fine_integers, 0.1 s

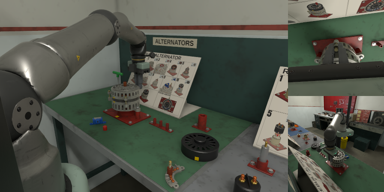R 654 -386 126, 0 0 -100, -91 -41 0, 10. Base. Camera -272 -118 404, 90 -29 -32, -31 -95 -1
65406,-38561,12643,-26374,17020,-20,1021,0,0,0

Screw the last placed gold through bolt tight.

65088,-38625,12745,-22128,22275,-22,782,-3,-4,1
